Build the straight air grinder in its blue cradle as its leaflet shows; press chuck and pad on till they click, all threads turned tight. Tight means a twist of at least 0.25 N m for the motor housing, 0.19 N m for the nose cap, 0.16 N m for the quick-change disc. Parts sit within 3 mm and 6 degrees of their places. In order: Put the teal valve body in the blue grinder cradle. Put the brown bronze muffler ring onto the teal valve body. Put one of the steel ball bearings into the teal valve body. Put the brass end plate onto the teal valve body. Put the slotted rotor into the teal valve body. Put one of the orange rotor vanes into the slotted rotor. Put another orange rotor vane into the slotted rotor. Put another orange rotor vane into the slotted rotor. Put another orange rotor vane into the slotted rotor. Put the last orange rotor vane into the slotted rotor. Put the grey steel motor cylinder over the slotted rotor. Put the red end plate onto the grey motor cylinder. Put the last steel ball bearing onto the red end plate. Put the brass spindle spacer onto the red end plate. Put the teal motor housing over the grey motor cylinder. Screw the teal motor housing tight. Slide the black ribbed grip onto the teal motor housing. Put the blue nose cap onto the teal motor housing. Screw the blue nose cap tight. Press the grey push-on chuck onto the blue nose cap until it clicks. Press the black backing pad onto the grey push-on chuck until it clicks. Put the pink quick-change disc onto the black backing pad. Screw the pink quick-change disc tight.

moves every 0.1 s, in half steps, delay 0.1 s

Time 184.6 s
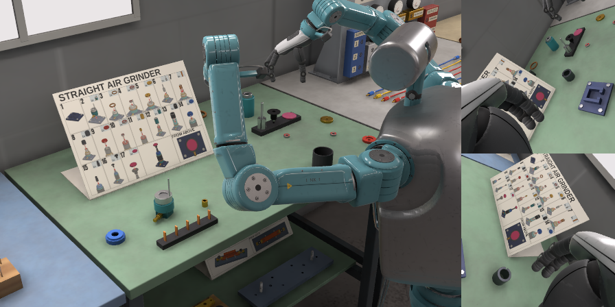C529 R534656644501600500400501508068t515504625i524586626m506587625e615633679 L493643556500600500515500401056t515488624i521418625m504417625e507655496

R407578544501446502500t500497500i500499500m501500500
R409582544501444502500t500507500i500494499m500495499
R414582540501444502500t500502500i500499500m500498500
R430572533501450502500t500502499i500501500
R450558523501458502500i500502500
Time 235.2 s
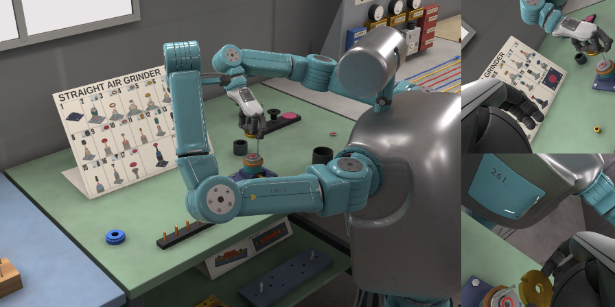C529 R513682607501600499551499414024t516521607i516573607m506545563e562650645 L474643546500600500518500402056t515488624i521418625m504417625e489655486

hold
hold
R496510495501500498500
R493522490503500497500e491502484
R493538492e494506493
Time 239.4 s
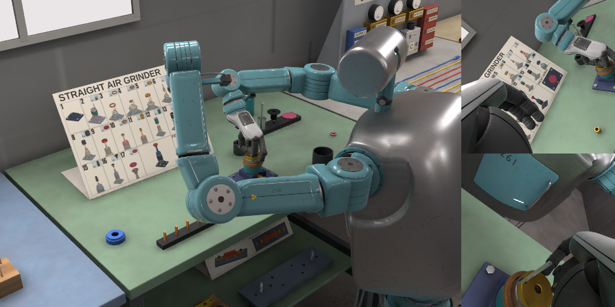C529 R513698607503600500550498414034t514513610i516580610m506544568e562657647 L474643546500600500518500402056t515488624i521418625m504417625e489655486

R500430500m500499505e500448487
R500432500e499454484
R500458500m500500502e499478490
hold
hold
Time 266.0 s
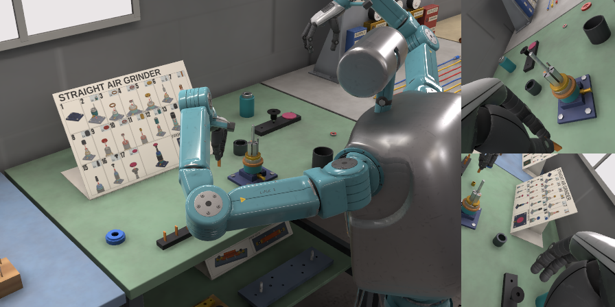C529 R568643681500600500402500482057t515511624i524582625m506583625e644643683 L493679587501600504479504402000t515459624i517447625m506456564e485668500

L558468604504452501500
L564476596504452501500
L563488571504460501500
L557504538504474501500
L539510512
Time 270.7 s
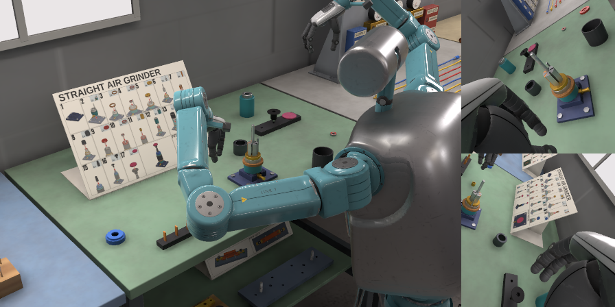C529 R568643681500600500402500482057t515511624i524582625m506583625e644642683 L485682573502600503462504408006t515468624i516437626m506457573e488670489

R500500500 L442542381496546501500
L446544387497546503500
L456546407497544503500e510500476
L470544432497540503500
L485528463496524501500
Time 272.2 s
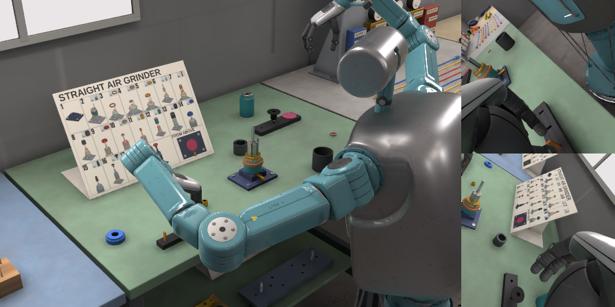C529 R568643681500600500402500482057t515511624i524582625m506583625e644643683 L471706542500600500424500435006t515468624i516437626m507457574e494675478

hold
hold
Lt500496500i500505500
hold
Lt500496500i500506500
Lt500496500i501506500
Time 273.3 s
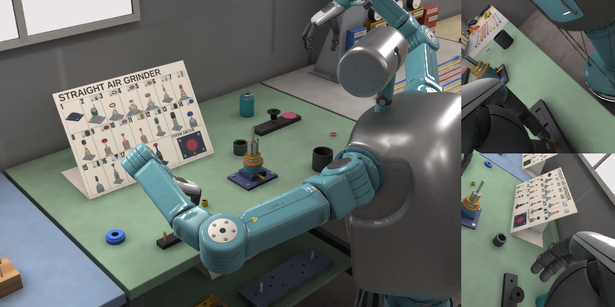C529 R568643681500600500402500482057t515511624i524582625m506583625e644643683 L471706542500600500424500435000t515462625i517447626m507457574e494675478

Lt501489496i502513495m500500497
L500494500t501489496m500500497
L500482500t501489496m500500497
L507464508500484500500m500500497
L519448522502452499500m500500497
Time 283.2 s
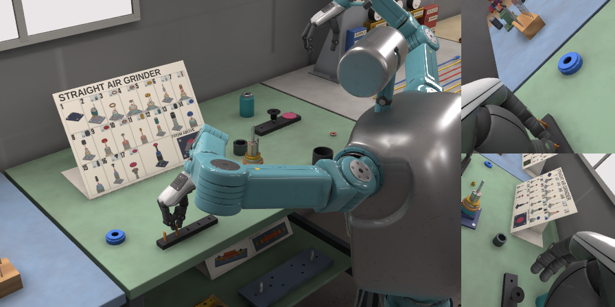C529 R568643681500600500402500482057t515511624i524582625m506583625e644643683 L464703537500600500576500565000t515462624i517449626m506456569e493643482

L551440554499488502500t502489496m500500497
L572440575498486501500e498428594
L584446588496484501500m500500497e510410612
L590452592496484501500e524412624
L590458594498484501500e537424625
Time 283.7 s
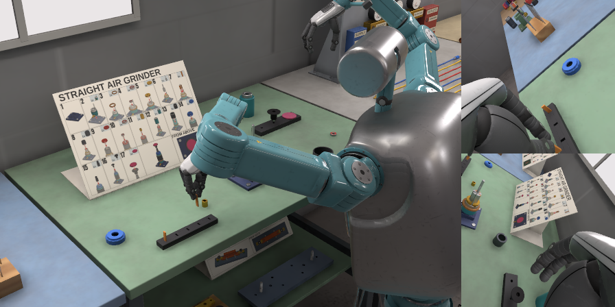C529 R568643681500600500402500482057t515511624i524582625m506583625e644643683 L480689554498600498568503573000t515461624i517449626m506456565e494625506

L591460596498486501500m500499499e551430625
L591462598498486501500e568434624
L590464601498486501500e575448620
L587466604498484501500e571472615
L583470605498484501500e568494611
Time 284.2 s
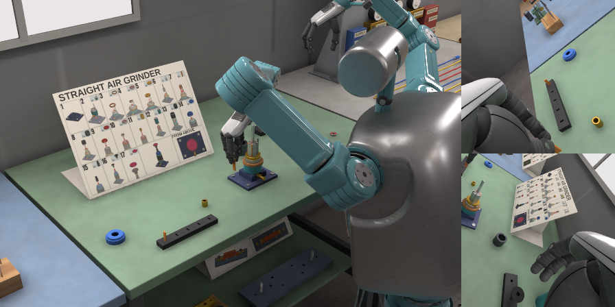C529 R568643681500600500402500482057t515511624i524582625m506583625e644642683 L504679579496600495558506581000t515461624i517449626m506455563e511611538

L575476605500486500500e560514605
L563482600498484501500e560526599
L532492582498486501500e557524579
L497506555e536520550
L479510529502498499500e513514523
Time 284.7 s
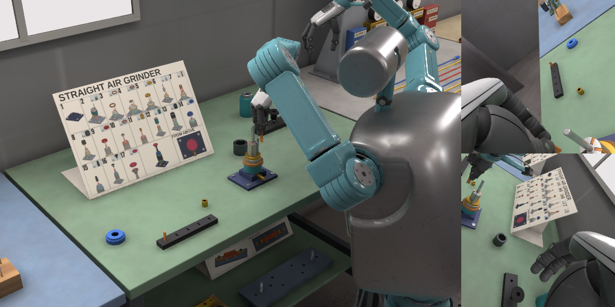C529 R568643681500600500402500482057t515511624i524582625m506583625e644643683 L518674604496600492546508588000t515461624i517449626m506455563e525616561

L484506511
hold
L500500500501500502500
hold
hold
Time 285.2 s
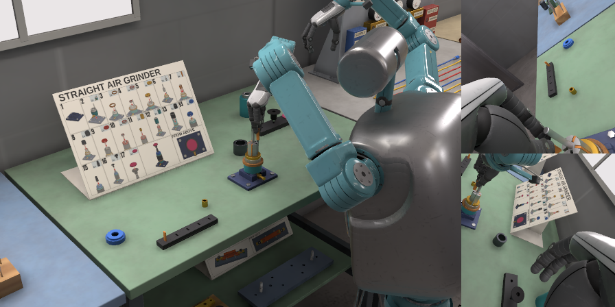C529 R568643681500600500402500482057t515511624i524582625m506583625e644643683 L516675606496600493546508588000t515461624i517449626m506455563e526617562

L496504499501498504500
L495508497502496506500e489506499
L495510497502496506500e487508500
L498512499e488510501
L500512500
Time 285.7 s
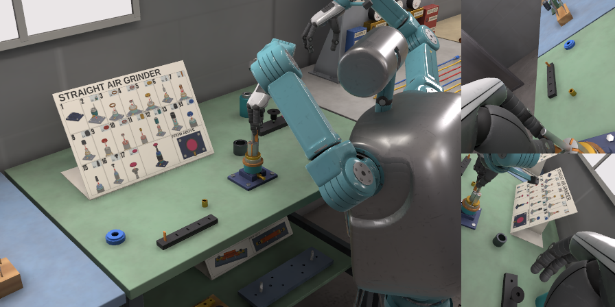C529 R568643681500600500402500482057t515511624i524582625m506583625e644643683 L515677606493600494544509590000t515461624i517449626m506455563e524618562

L500512500
hold
L500502500t503489497
hold
hold
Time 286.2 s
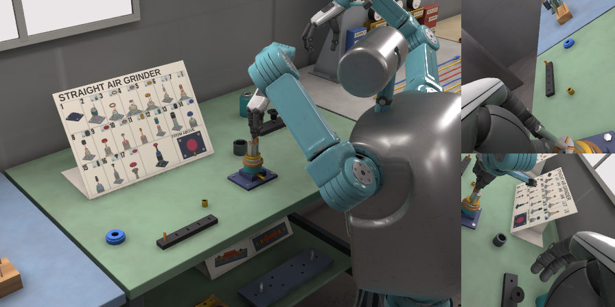C529 R568643681500600500402500482057t515511624i524582625m506583625e644643683 L515679606493600494544508590000t515461624i517449626m506455563e523619562

L502506499499500498500
L502512499e488512501
L500516500e487516504
L498516501e488514503
L498514501e491512505
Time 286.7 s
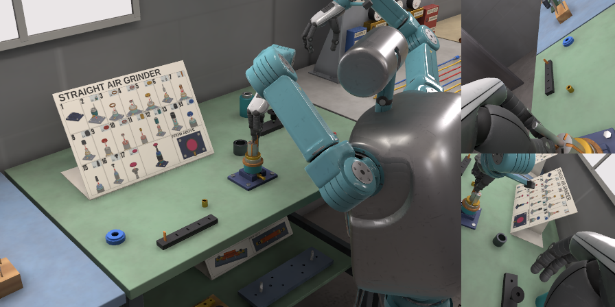C529 R568643681500600500402500482057t515511624i524582625m506583625e644643683 L515681606494600494544508590000t516461624i517449626m506455563e521622563

L498512501e493510504
hold
hold
hold
Lt502495498i501505498
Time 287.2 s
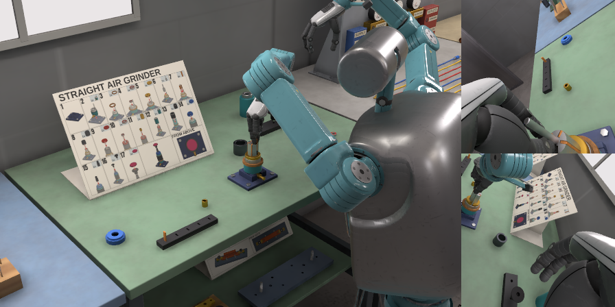C529 R568643681500600500402500482057t515511624i524582625m506583625e644643683 L515683606494600494544508590000t516461624i517448626m506455563e520623563

L500500500t499500500i500501500
Lt500501500i500499500
Lt500502500i500499500
Lt501502500i500498500
Lt501503500i500497500
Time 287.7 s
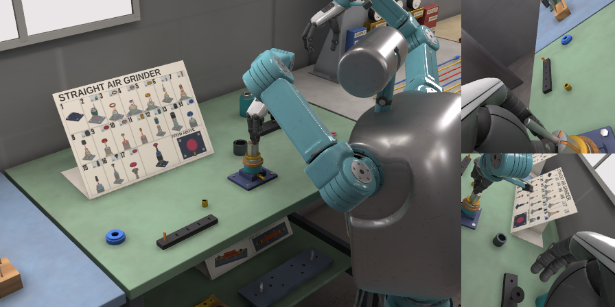C529 R568643681500600500402500482057t515511624i524582625m506583625e644643683 L515683606494600494544508590000t515463624i516446626m506455563e520623563

Lt501508500i499491499m500500502
L502498499t500509500m500501507
L510484493498502501500t500509500i499494500m500500505
L518470484498510501500t499507500m500500503
L512470471499536498500m500500502e484470459
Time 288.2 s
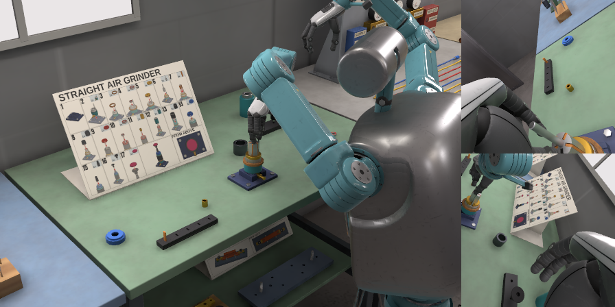C529 R568643681500600500402500482057t515511624i524582625m506583625e644643683 L517680604493600493546509588011t515473624i516437625m506456569e521620562

L494476458501566498500t500498500m500500502e456474434
L471488444501588498500t500495501m500500502
L455496432501600498500m500500502
L443502421501604496500t500497500m500500502
L436508417499602496500m500500502
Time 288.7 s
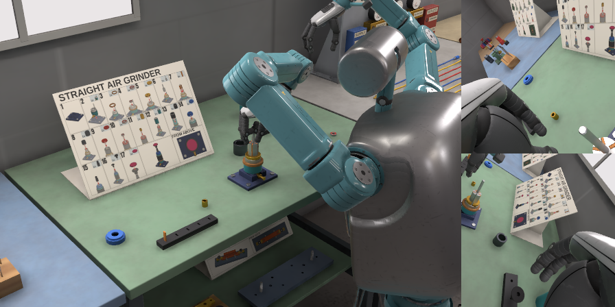C529 R568643681500600500402500482057t515511624i524582625m506583625e644643683 L509677589493600500595506531008t515470625i515437626m507456572e504616534

L434514417499598498500m500500502e433550307
L433516420499596498500e457574296
L436514423498592499500m500500501
L437516427498586499500
L438516431498582499500
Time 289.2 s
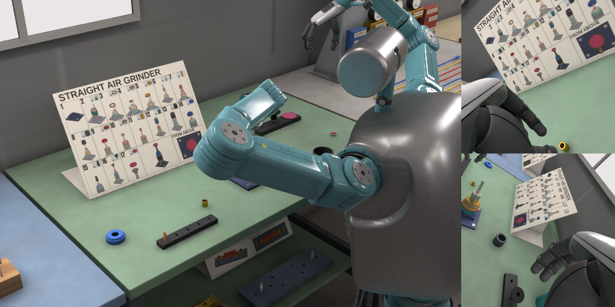C529 R568643681500600500402500482057t515511624i524582625m506583625e644643683 L492681569497600504586504448007t515469624i515437626m507456574e495637484

L439516433498580499500
L441516434498578499500
L442518436498578501500
L442518438498578501500
L443518440498578501500
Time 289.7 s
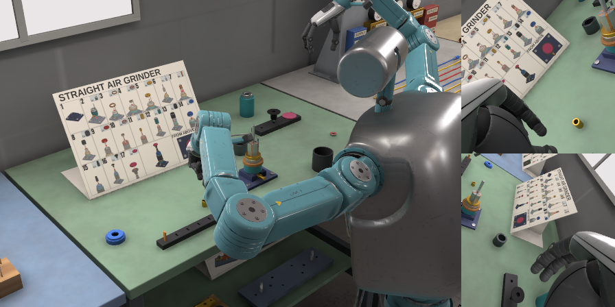C529 R568643681500600500402500482057t515511624i524582625m506583625e644643683 L477685552501600503532502405007t515469624i515437626m507456574e505656462

L440522438499582502500
L438524437499588502500
L440526436497594503500e463480544
L443528440497600503500e454474564
L454526451497594503500
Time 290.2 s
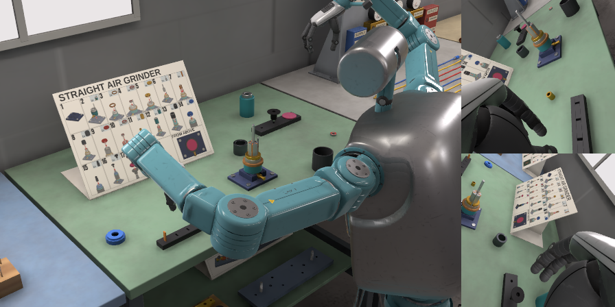C529 R568643681500600500402500482057t515511624i524582625m506583625e644642683 L462691535501600501454501411007t515469624i515437626m507456574e499654469

L470524469497578503500
L485514486499550502500
L494506495498522501500
L500502500496506501500
hold
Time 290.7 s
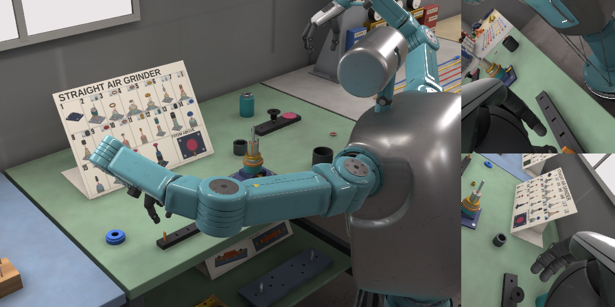C529 R568643681500600500402500482057t515511624i524582625m506583625e644643683 L457695531500600500424501435007t515469624i515437626m507456574e493653478

hold
L501524498
L503546497
L501554498
L500546500
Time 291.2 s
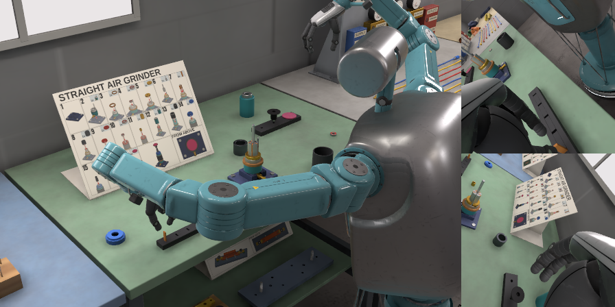C529 R568643681500600500402500482057t515511624i524582625m506583625e644643683 L458702531500600500424500435007t515469624i515437626m507456574e493656477

L500528500
hold
hold
hold
Lt500495500i501505500
hold
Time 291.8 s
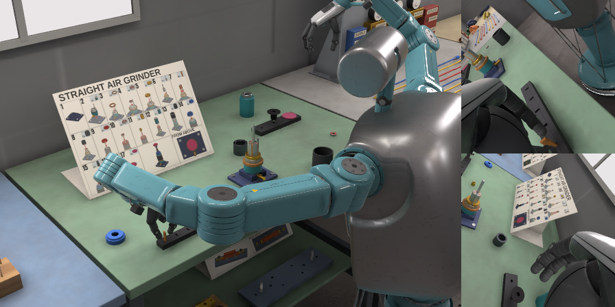C529 R568643681500600500402500482057t515511624i524582625m506583625e644643683 L458706531500600500424500435006t515468624i516438626m507456574e493657477

Lt500495500i501506500
Lt500496500i500506500
Lt500496500i500505500
Lt500496500i501506499
L500492500t500495500
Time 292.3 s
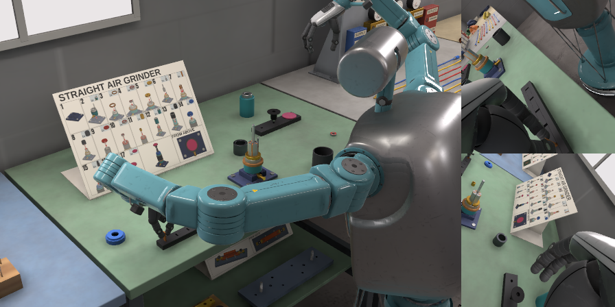C529 R568643681500600500402500482057t515511624i524582625m506583625e644643683 L458706531500600500424500435000t515462625i516446626m507456574e493657477

L500482500t500497499i501504499
L511464509500508500500t500493497i501508497m500500498e501480504
L528444523502524499500t501489495i502513495m500500497
L552430541501536498500m500500497
L572428560501542498500t501488496m500500497
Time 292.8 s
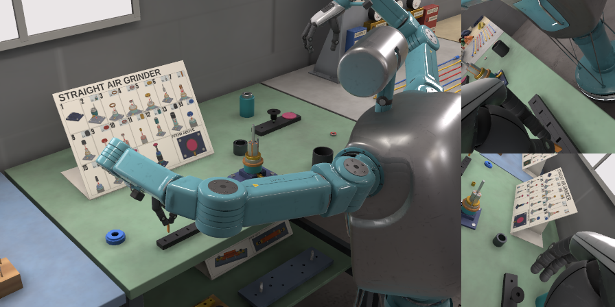C529 R568643681500600500402500482057t515511624i524582625m506583625e644643683 L464695535501600501415501447000t515461624i517448625m507456571e493653480

L585432571501544498500m500500497
L590436574501544498500m500500497e486468546
L593440575501542496500e489460553
L593442577501540496500t502489496m500500497e489460564
L596442578501540496500e491460576
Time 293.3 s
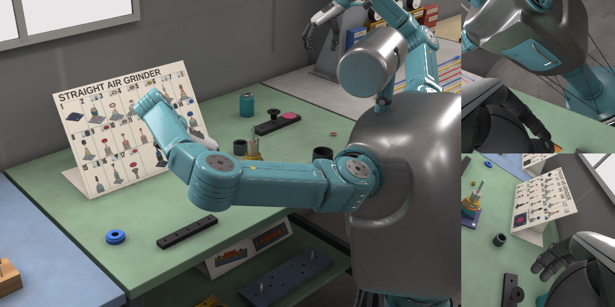C529 R568643681500600500402500482057t515511624i524582625m506583625e644642683 L487678555502600501401502483000t515460624i517448626m507456567e490644492

L596448578501540496500e493464583
L596450578501542496500m500500497e499464590
L596450578501542496500e506462600
L596452580501544496500e516460612
L596456580499546496500e527464619
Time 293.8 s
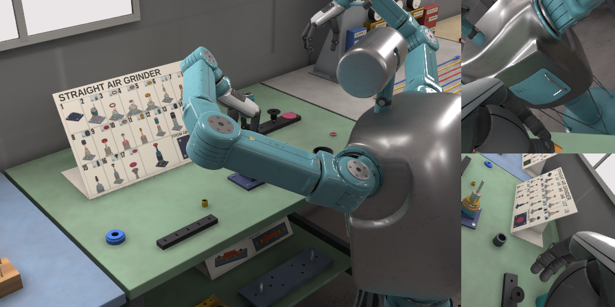C529 R568643681500600500402500482057t515511624i524582625m506583625e644643683 L512664576505600499402505521000t515460624i517448626m507456563e490633518

L588468572499546496500e533474613
L569484557499542496500e532488595
L542496536501532498500
L519500513501516498500
hold
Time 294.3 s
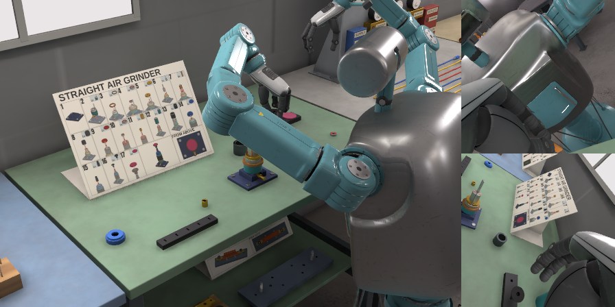C529 R568643681500600500402500482057t515511624i524582625m506583625e644643683 L527660588507600496414508551000t515460624i517448626m507456563e497630539

hold
Lt503489496m500499500
B501500499
L500500500 B505504490
B513511473
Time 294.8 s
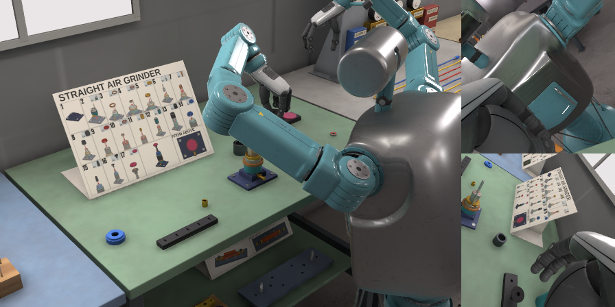C529 R569643681500600500401500483057t515511624i524582625m506583625e645643683 L527660589507600496415508552000t516460624i517448626m507455563e496630540

B523517456
B529521444
B531523441
B529522445
B523517456
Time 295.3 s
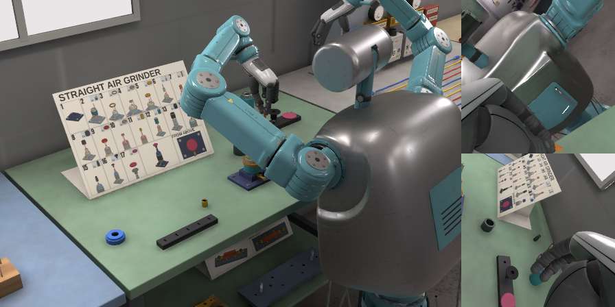C529 R579643689500600500400500503057t515511624i524582625m506583625e653643676 L519660607506600495427508567000t516460624i517448626m507455563e479630565

B514510472
hold
hold
hold
hold
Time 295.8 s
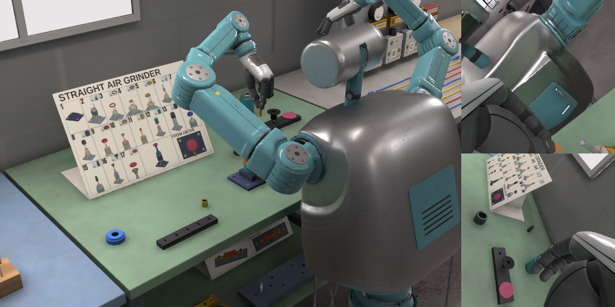C529 R582643691500600500400500508057t515511624i524582625m506583625e655643674 L518660612506600495430508571000t516460624i517448626m507455563e476630572

hold
hold
L507520504
L514542511
L512562511
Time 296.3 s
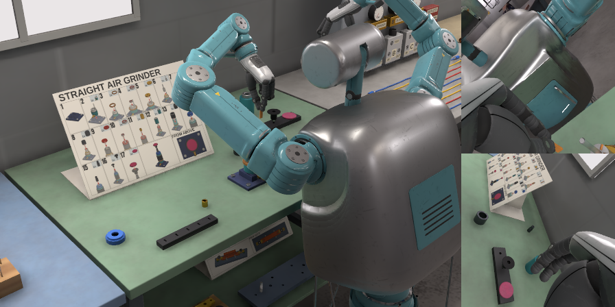C529 R582643691500600500400500508057t515511624i524582625m506583625e655643674 L520664613506600495430508571000t516460624i517448626m507455563e476632573

L504566505e488526503
L489552491
L480530481
L483512486
hold
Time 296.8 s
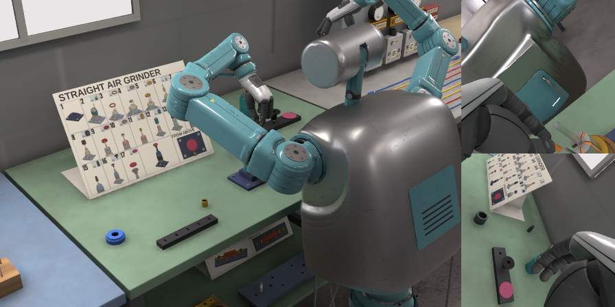C529 R581643691500600500400500508057t515511624i524582625m506583625e655643674 L517675611506600495430508571000t516460624i517448626m507455563e471637571

hold
Lt504489496
hold
L498500499500498500500
L494502495
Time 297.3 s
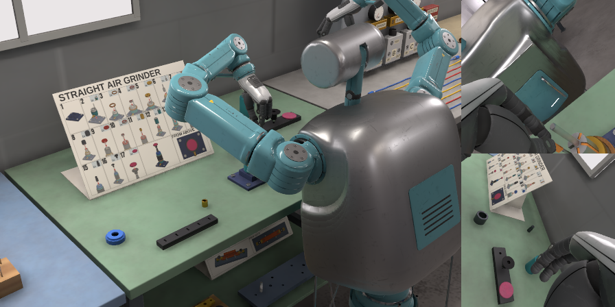C529 R582643691500600500400500508057t515511624i524582625m506583625e655643674 L517675611506600495430508571000t517461624i517448626m507455563e471637571

L491504492500498500500
L491504490500498500500
L493506492
L497512497
L498514501
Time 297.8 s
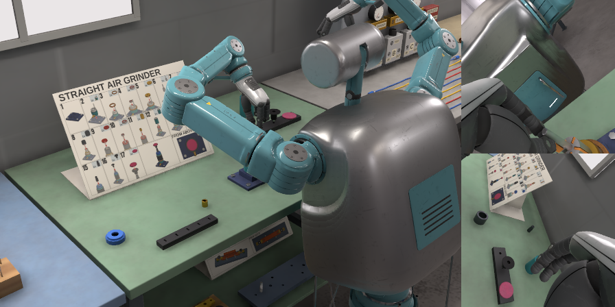C529 R582643691500600500400500508057t515511624i524582625m506583625e655643674 L516677609506600495429508570000t517461624i517448626m507455563e469638569

L500512500
L500508500
hold
hold
hold
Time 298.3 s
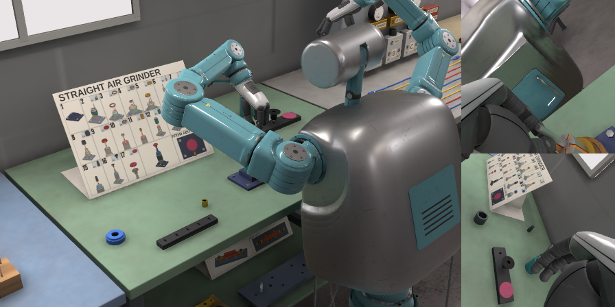C529 R582643691500600500400500508057t515511624i524582625m506583625e655643674 L516679609506600495429508570000t517461624i517448626m507455563e469639569

L499506498
L499512498t501489496e499498498
L500516500
L500516500
L499514498
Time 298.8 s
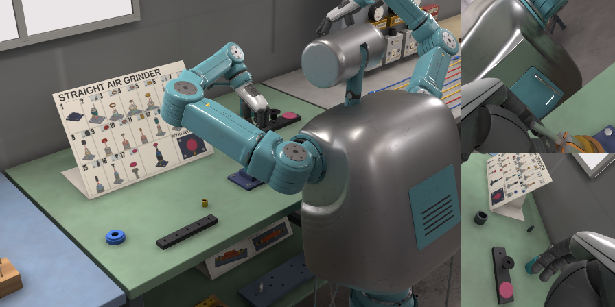C529 R582643691500600500400500508057t515511624i524582625m506583625e655643674 L516682609506600495429508570000t517461624i517448626m507455563e469640569

L499512498
hold
hold
hold
Lt501494498i500506498
